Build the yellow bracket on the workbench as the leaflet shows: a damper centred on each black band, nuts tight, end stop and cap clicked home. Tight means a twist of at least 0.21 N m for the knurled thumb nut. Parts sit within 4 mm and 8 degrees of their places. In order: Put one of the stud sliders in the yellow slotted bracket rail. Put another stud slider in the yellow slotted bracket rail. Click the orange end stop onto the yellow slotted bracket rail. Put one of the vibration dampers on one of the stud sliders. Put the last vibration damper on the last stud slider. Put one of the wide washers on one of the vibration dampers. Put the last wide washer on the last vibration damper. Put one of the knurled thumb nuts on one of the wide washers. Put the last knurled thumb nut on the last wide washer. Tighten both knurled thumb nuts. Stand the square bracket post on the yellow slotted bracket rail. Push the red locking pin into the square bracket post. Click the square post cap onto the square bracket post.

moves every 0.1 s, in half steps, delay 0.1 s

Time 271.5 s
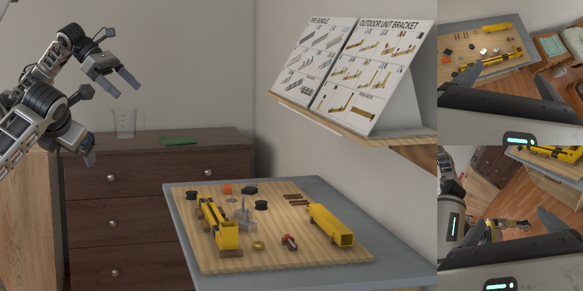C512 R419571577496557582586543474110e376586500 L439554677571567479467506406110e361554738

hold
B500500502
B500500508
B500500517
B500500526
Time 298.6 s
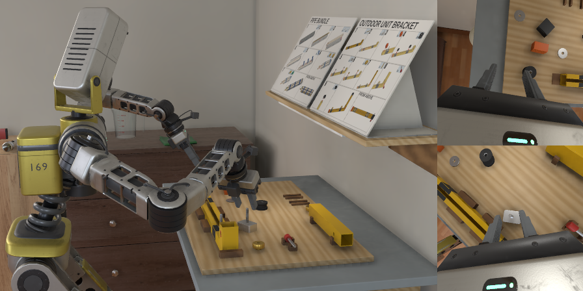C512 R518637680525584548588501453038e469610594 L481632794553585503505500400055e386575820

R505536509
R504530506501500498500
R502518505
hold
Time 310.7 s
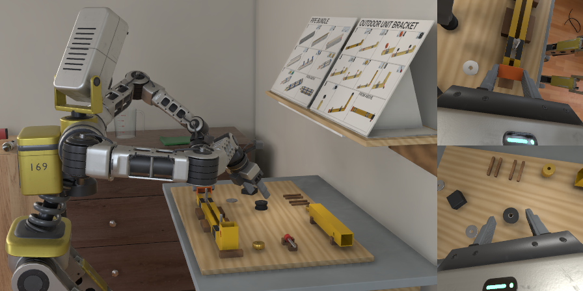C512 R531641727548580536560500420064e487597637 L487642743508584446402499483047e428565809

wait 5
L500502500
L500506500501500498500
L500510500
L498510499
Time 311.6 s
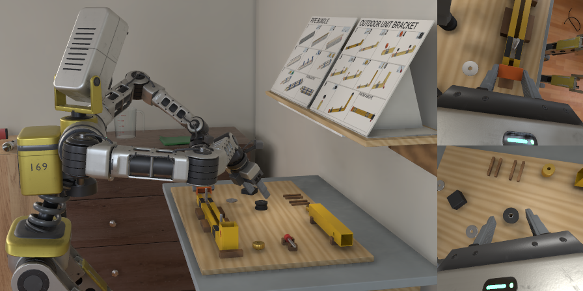C512 R531641727548579536560500420064e487597637 L487643743509584446401499483047e428565809

L500510500
L500512500
L500514500
L500512500
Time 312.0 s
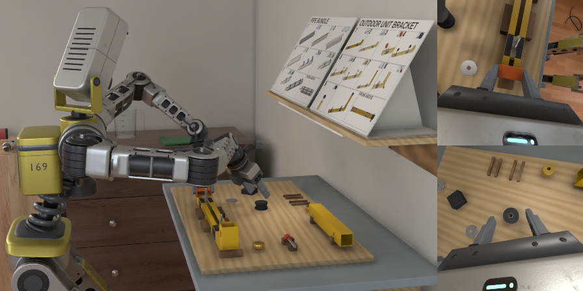C512 R531641727548579536560500420064e487597637 L487645743509584446401500483047e429566809

L500510500
L500510500
L500512500
L500512500
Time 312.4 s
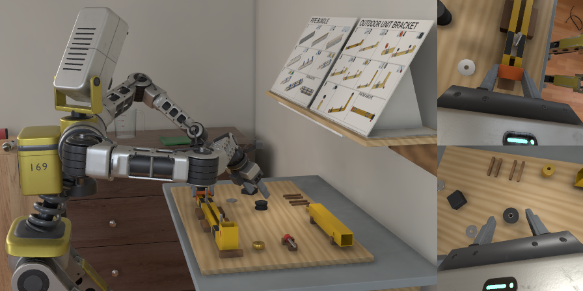C512 R531641727548580536560500420064e487597637 L487648743509584446401500483047e430567809

L500512500
L500516500e509500495
L500522500e512498492
L500526500502500501500e513498491
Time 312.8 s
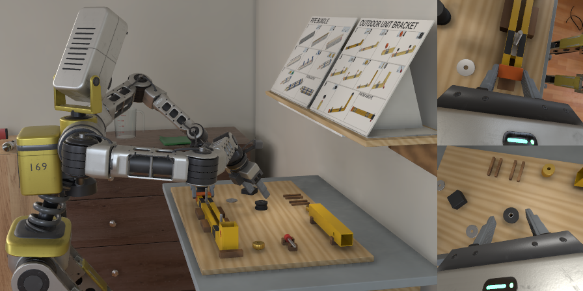C512 R531641727549579536560500420064e487597637 L487648743509583446401500484047e430567809

L500530500e515504491
L500534500e513508495
L500540500e512510497
L502502501500500500500e501498498
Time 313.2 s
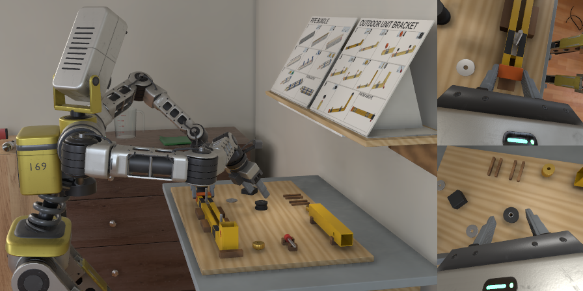C512 R530641727549579537560500420064e487597637 L487648743509583446401500484047e431566808

Le498498499
hold
hold
hold
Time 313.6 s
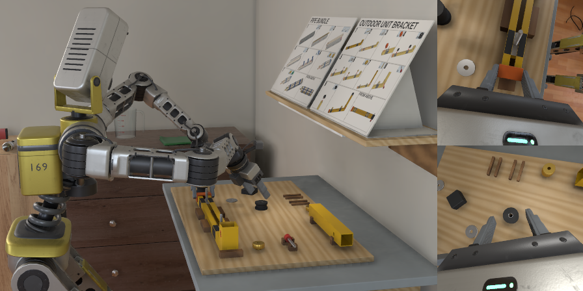C512 R531641727549579536560500420064e487597637 L487648743509583446401500484047e431566808

L500502500
R502510501 L498502499502500501517
R506530505
R509544509 L500496500
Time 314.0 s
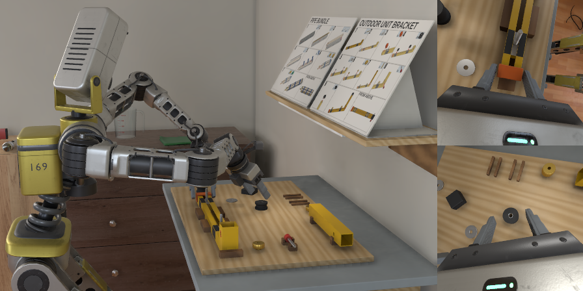C512 R531642727549579536560500420064e487597637 L487649743509584446401500484064e431565808

R508546510499500502500 L500478504
R507536508499500502460 L499464506
R505520504500500500460 L499464506
R502506501500500500460 L498472505
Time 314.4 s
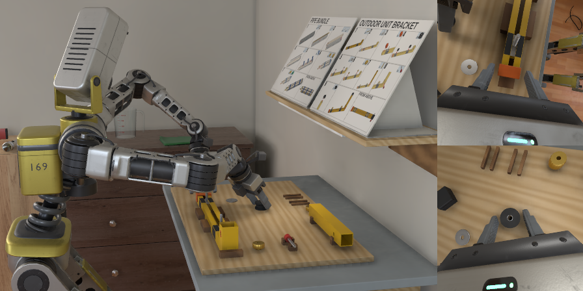C512 R533651729548580536560500420040e486602640 L487644744509584446401500484064e429564808

R500502500500500500490
R500502500500500500490 L500498500
R500502500500500500490
R500502500500500500490
hold
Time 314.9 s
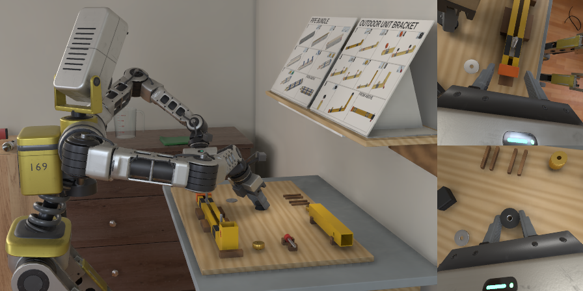C512 R533651729548580536560500420037e486602640 L486641745509584446401500484064e427562809

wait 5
R495480491500502500500 L499500513500492500500
R490462478500506500500 L498500530500482500500
R481460450500514500500 L496500547502474501500
R468474420500522500500 L496502557502470501500
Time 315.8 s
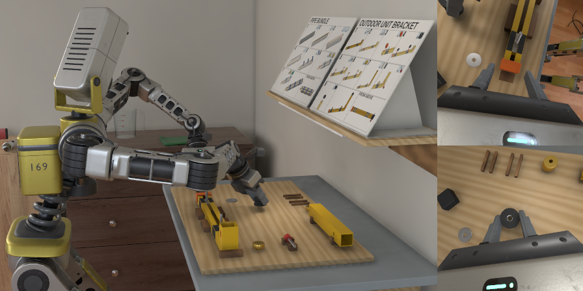C512 R531646726549580535557500418037e487600638 L486641749514584447403500475064e424562810

R463478402500528500500 L494502561502466501500
R460478399500530500500e489484427 L494500563502464501500
R460478399499530502500e485484427 L494500563502466501500
R460480399499530502500e481486430 L495502564504466502500
